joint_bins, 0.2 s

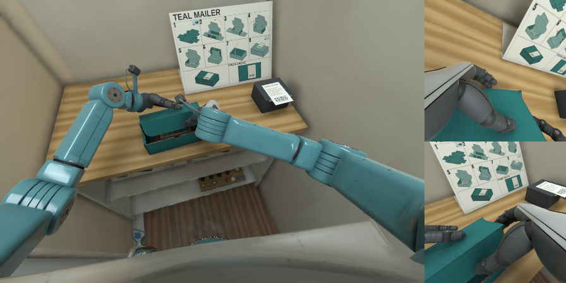R joints 48 16 -66 103 1 -87 130, 529 -10 940, 41 53 -74, 69 -71 -13, 82, tips 13 -3 124, 21 95 125, 4 95 126. L joints 43 16 -30 74 55 -64 74, 593 56 933, -6 -90 -43, -76 -24 61, 81, tips 16 1 124, 21 -95 126, 4 -95 125. Torso joints 352. Base. Head -8 57. Camera 123 -10 1396, 55 -8 -83, -14 -99 0

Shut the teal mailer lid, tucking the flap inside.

131 122 111 122 107 116 125 177 128 129 128 128 128 128 128 128 128 123 132 123 138 119 138 117 217 127 128 129 128 128 128 128 128 128 128 128 128 128 128 128
